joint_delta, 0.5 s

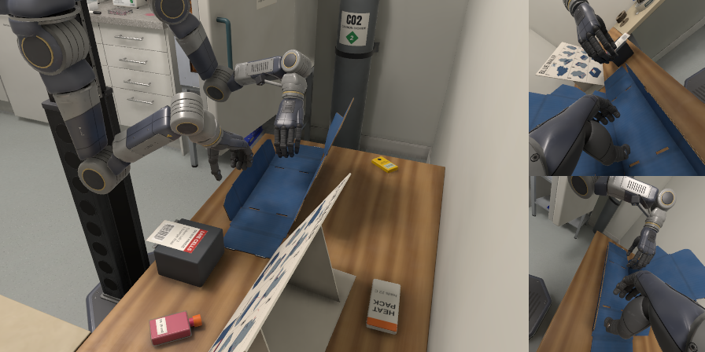R joints -9 11 5 112 37 -105 -55, 378 -66 942, 1 4 -100, 26 96 4, 47, tips 15 18 124, 21 78 125, 4 80 125, -12 81 122, -28 83 109. L joints 45 30 -50 90 59 -93 -71, 456 151 905, 9 -1 -100, -8 100 -2, 52, tips 15 -13 124, 21 -81 125, 4 -80 125, -12 -81 122, -27 -83 109. Torso joints 642. Base. Camera 792 -844 1507, -31 77 -56, 93 37 -1

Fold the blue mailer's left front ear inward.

R478625467334501507446506t500496500i500502500m500501500r500500500l500501500 L705362541653448386468501t500500500i500500500m500500500r500500500l500500500 B500500500
